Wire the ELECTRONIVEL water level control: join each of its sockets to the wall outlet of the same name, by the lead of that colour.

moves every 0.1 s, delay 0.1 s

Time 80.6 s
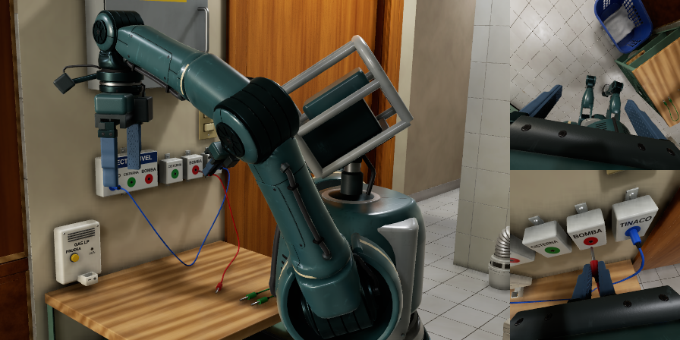C512 R468611725448570549568500573012e557596661 L452562497500600500509500600110e504532448

hold
hold
hold
hold
hold
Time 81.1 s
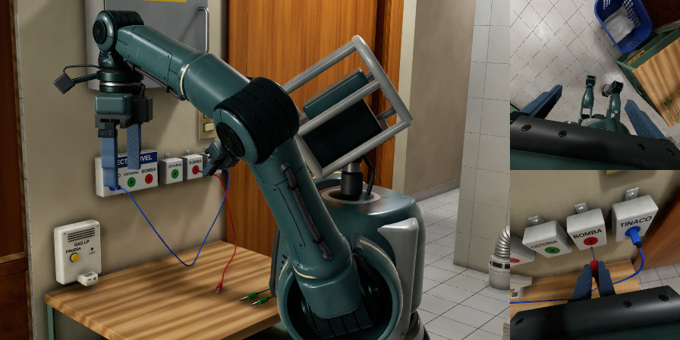C512 R468611725448570549568500573012e557596661 L452562497500600500509500600110e504532448

hold
hold
hold
hold
hold
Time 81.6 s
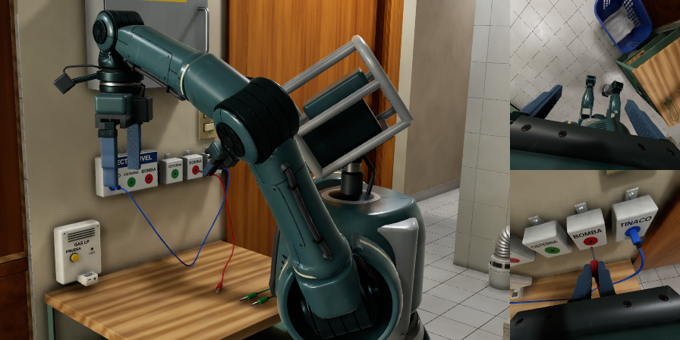C512 R468611725448570549568500573012e557596661 L452562497500600500509500600110e504532448

R497499503499501500500
R494499505
R493499506
R493500506
R492500508
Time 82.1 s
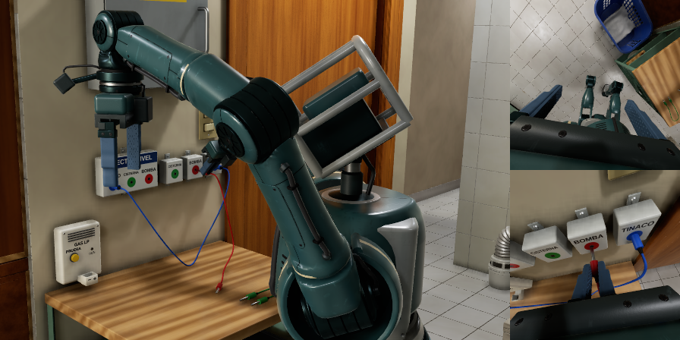C512 R466611727448571548569500573012e554597661 L452562497500600500509500600110e504532448

R490500510
R488500511
R487500511
R488500511
R486500513
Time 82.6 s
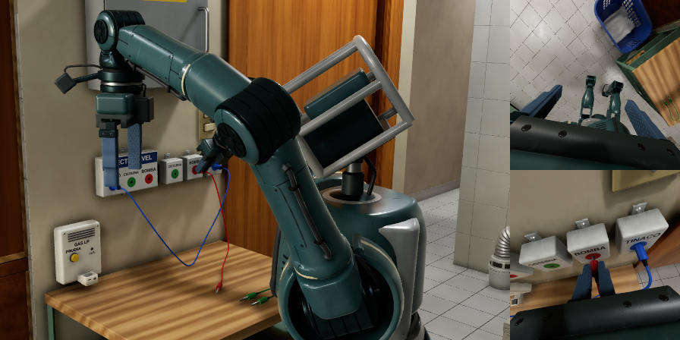C512 R462611731450573547569500573012e545598662 L453562496500600500509500600110e504532448

hold
hold
R497499502
R500499499
R500499498
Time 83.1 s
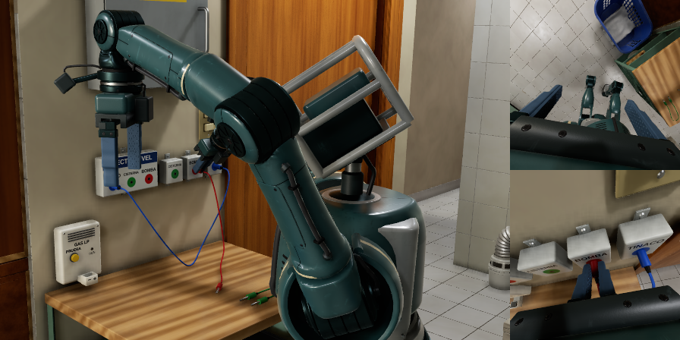C512 R461611733449572548569500573013e541598662 L452562497500600500509500600110e504532448

R500499498
hold
hold
R500499498500500500516
hold
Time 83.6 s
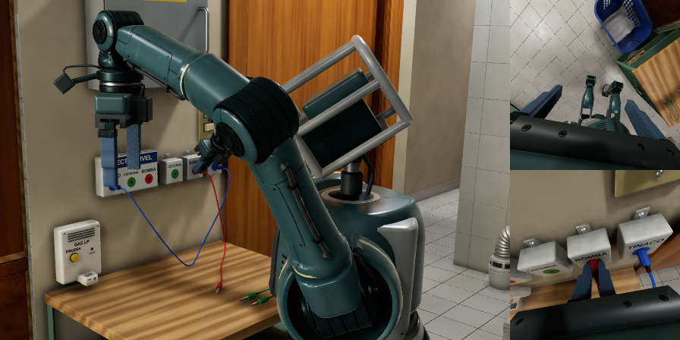C512 R461611733449571549569500572014e543598662 L452562497500600500509500600110e504532448

hold
hold
R505496496500499500500
R512487487
R517484478500495500500
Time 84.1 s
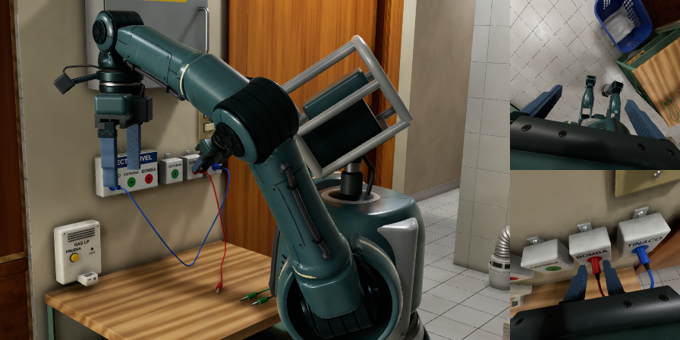C512 R462610731449571548568500573029e545598662 L452562497500600500509500600110e504532448

R516489473500488500500
R514497472500483500500
R512502472500481500500
R511505473500480500500e527500494
R510506474500480500500
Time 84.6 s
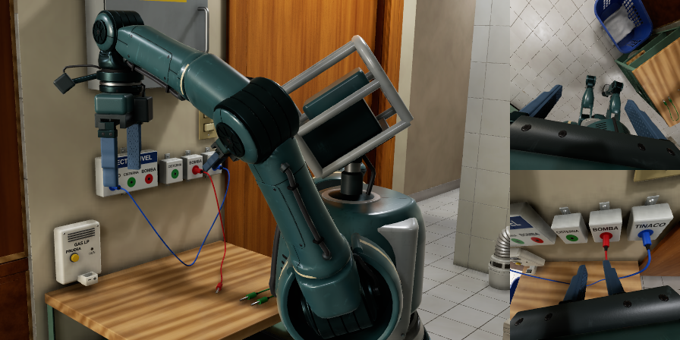C512 R470606717438571534548499588029e561595660 L452562497500600500509500600110e504532448

R509507475500480500500
R508509474500480500500
R508511475499480500500
R507513475499480500500
R507514476500481500500
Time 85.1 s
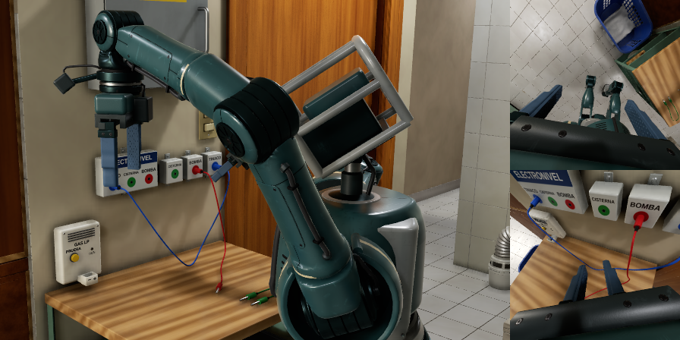C512 R475612703430571509513500599029e571596657 L452562497500600500509500600110e504532448

R506515477500481500500
R505517478500481500500
R504518478500480500500
R504519479500480500500
R504520481500481500500e498507502
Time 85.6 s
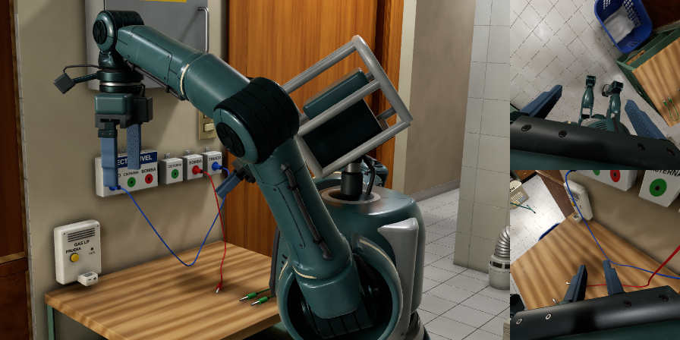C512 R479621691431571484477500597029e575597656 L452562497500600500509500600110e504532448

R502521481500481500500
R501521482500481500500
R502521483500481500500
R502522484500481500500
R501522484500480500500
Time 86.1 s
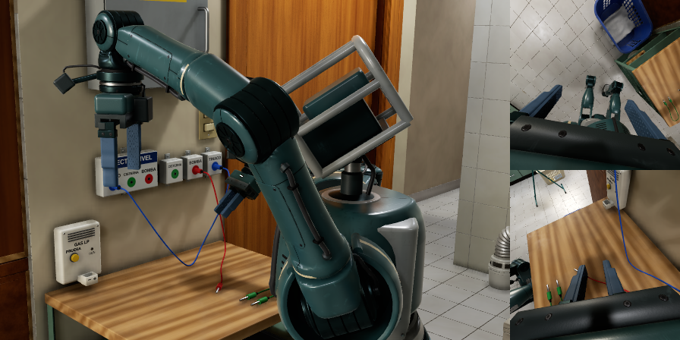C512 R480632681441571461444500583029e572600657 L452562497500600500509500600110e504532448

R501522484500480500500
R502522485500481500500
R502523486500481500500
R501523486500481500500
R501523486500481500500
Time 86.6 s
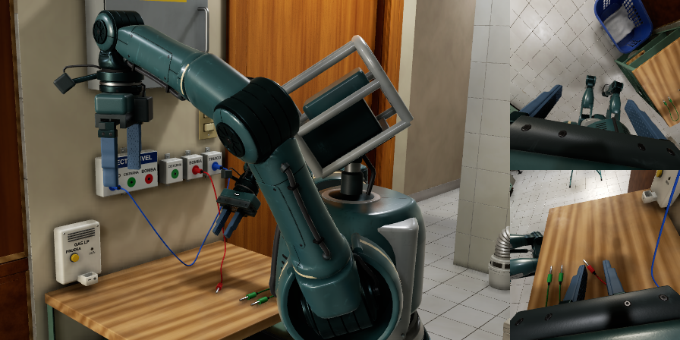C512 R481644673459571442418500558029e564600659 L452562497500600500509500600110e504532448

R502523486500481500500
R501523487500481500500
R500524488500481500500
R500526488500481500500
R499528489501485500500
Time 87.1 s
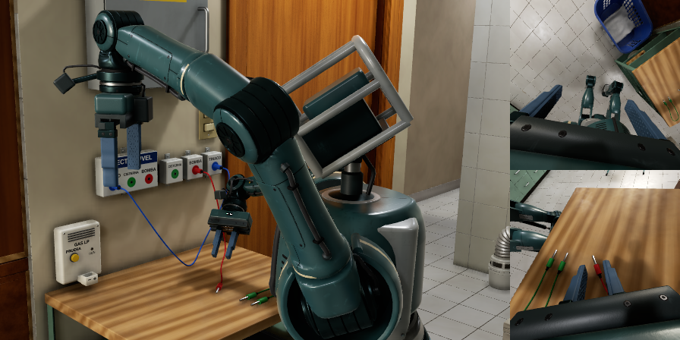C512 R482657665482570431403500525029e552600661 L452562497500600500509500600110e504532448

R497530490501490500500
R496523493500495500500
R498511497
hold
hold
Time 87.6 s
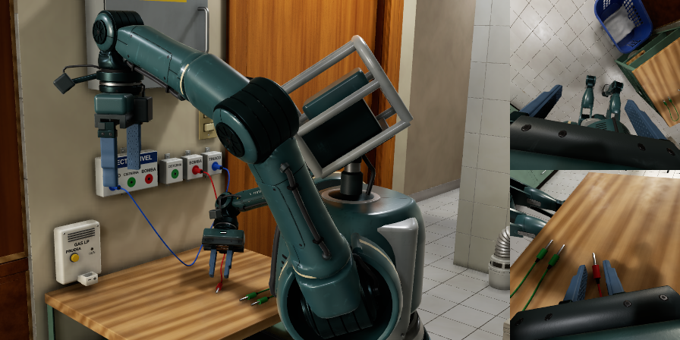C512 R481668662491570430401500512029e544602662 L452562497500600500509500600110e504532448

R500500500
R500504500
R500510499500501499500
R500515499
R501516499501501500500
R501512499501501500500
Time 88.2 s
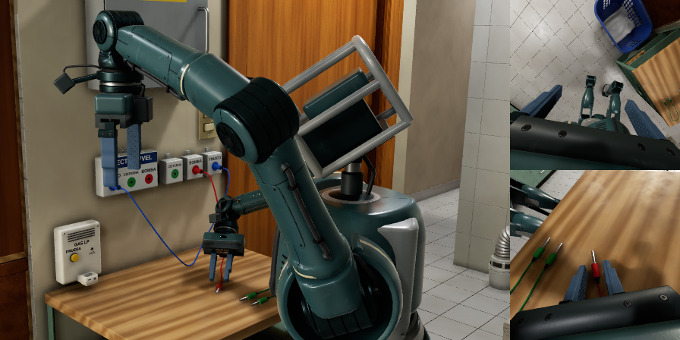C512 R481672662491571430401501513029e543603662 L452562497500600500509500600110e504532448

R501506500500501500500
hold
R500500500
hold
R499500500500500500471
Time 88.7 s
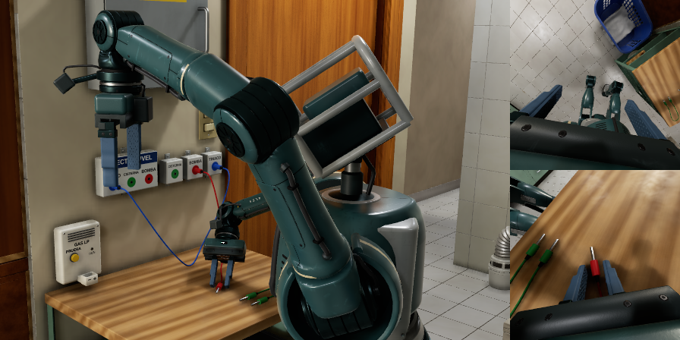C512 R482675662490571430401500514029e542604661 L452562497500600500509500600110e504532448

hold
hold
hold
hold
hold
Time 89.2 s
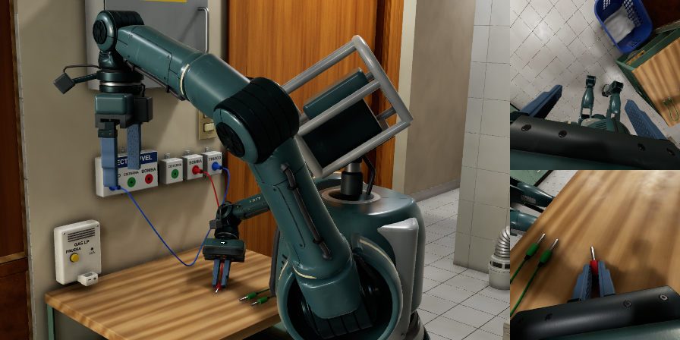C512 R481675662490571430401500514013e542604661 L452562497500600500509500600110e504532448

R500492500
R499478500500501500500
R496469501500505500500
R492470503500512500500
R490474504500517500500
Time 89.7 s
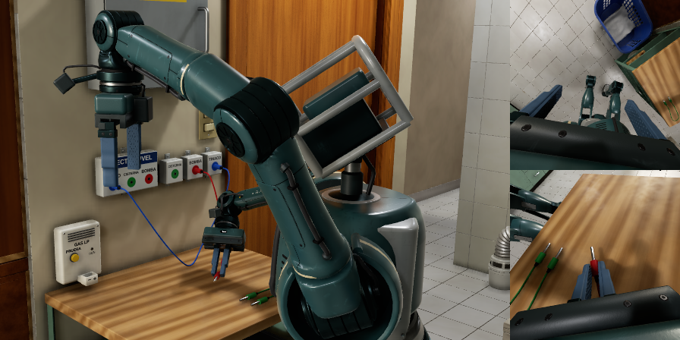C512 R480666662487571431402500520013e546602662 L452562497500600500509500600110e504532448

R489477504500519500500
R489479504500520500500
R489480504499519500500
R490480504499519500500e519501497
R489480505500519500500e519503496 Le500502502
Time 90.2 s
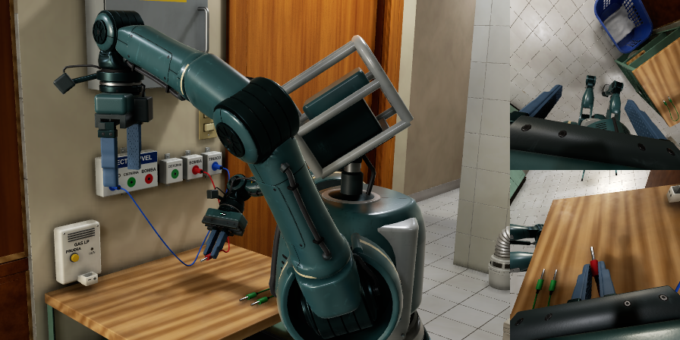C512 R474654664463571440415501552013e557599661 L452562497500600500509500600110e504532448

R490480505500519500500
R490480505500519500500
R490481505500519500500
R490480505500519500500
R490480505500519500500
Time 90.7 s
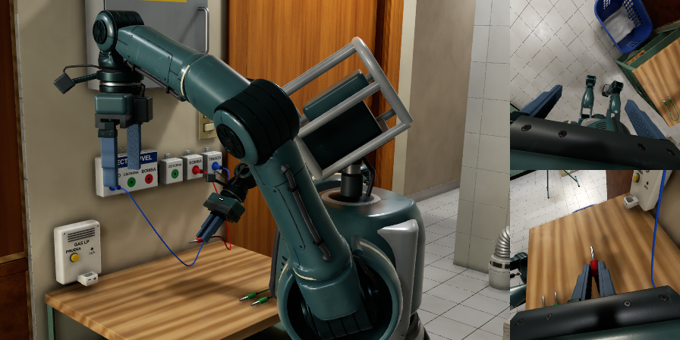C512 R468643666444571457439500579013e566600659 L452562497500600500509500600110e504532448

R491480506500519500500
R491480506500519500500
R491480506500520500500
R491480506500520500500e505500499
R491480506500519500500
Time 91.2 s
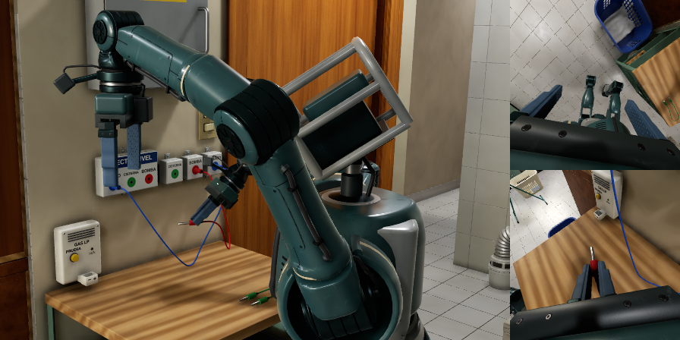C512 R463632669433571480471500596013e571598658 L452562497500600500509500600110e504532448

R491480507499519500500
R491482507499520500500
R491482508500520500500
R490482509500519500500
R489483511500519500500
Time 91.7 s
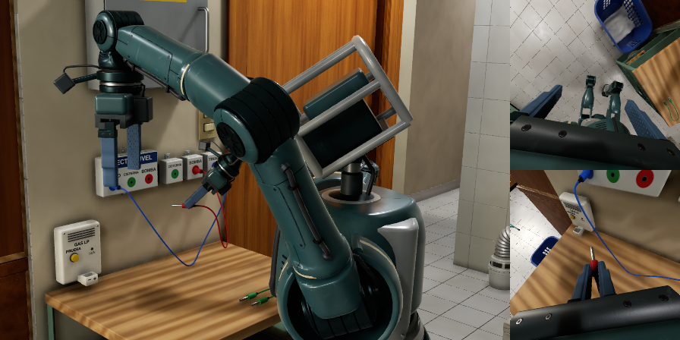C512 R458621673429571505506500600013e570597658 L452562497500600500509500600110e504532448

R488485512500520500500
R487487512500520500500
R487488514500519500500
R487490515500519500500
R486492516500520500500
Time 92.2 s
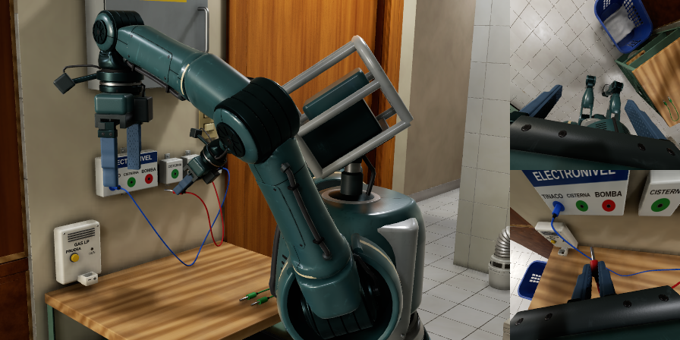C512 R451614680436571529541500591013e559597660 L452562497500600500509500600110e504532448

R485494517500520500500
R484496519500519500500
R482498521500515500500
R479500522500508500500
R483501517
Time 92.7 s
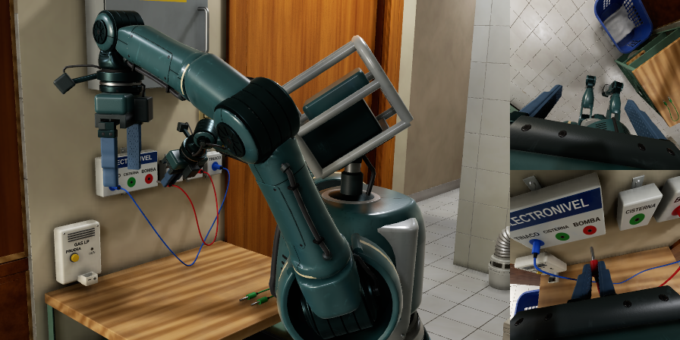C512 R442611690448571547567500574013e542599662 L452562497500600500509500600110e504532448

R492500508
hold
hold
hold
hold
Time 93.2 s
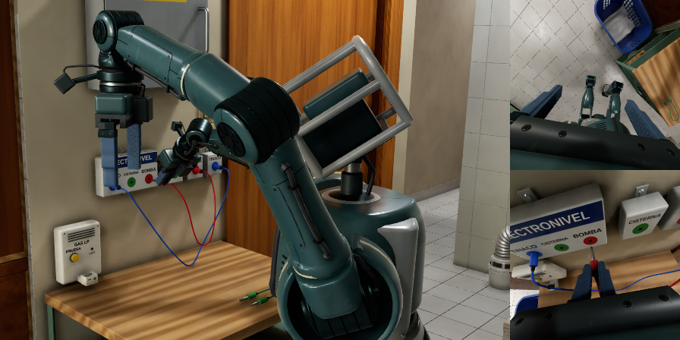C512 R438611693448571548568500574013e536599661 L452562497500600500509500600110e504532448

hold
hold
hold
hold
hold
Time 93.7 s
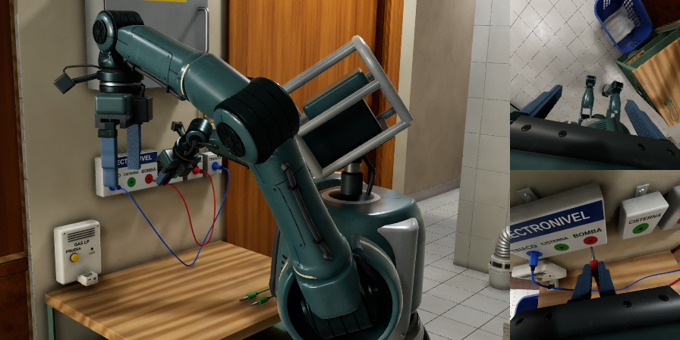C512 R438612693448571548568500574013e536599661 L452562497500600500509500600110e504532448

hold
hold
hold
R496500503500501501500
R493500506501502501500
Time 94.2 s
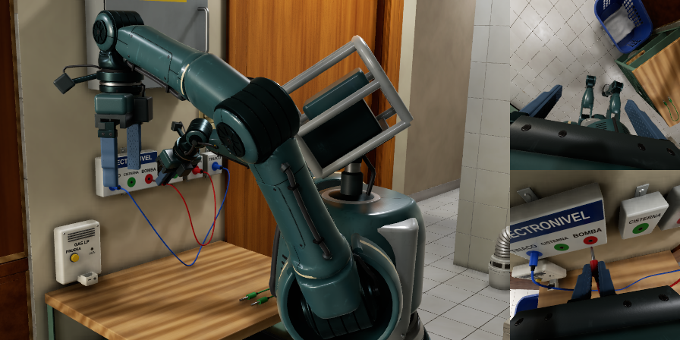C512 R438612693448571548568500573013e536599661 L452562497500600500509500600110e504532448

R492500507
R493500507
R492500508500500501500
R490500510
R489500511e488497498
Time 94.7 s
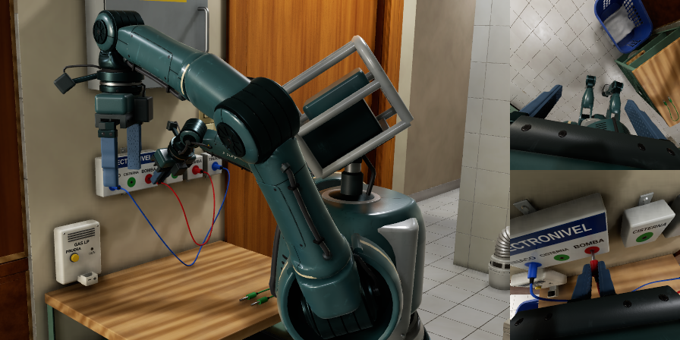C512 R434612697448570549569501572013e532600660 L452562497500600500509500600110e504532448

R487500512
R488500512
R487501512
R490501509
R493501506
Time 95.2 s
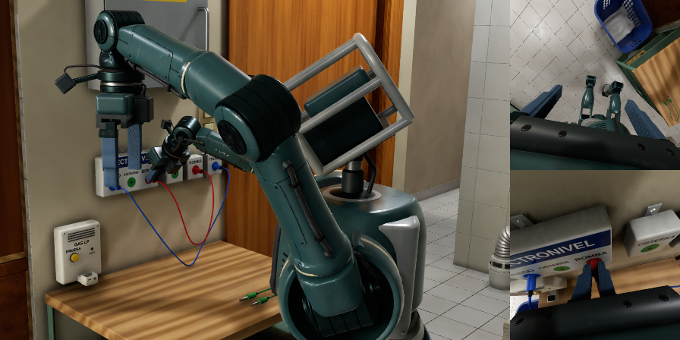C512 R430611701449571548569500572013e526599659 L453562496500600500509500600110e504531447

R497501503
R500501499
hold
R500501499
hold
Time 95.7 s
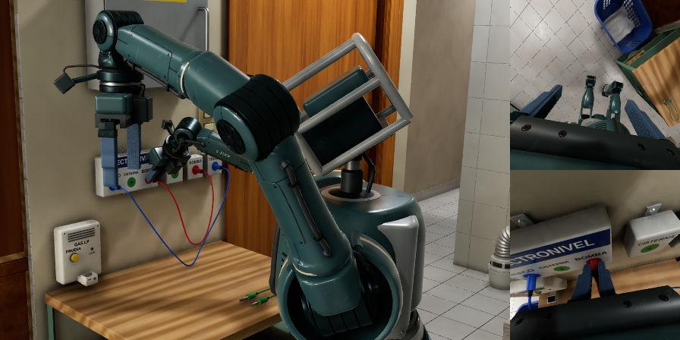C512 R430611700448570549569500572013e528599660 L452562497500600500509500600110e504531447

hold
R500501499500500500515
hold
hold
hold
R505496496
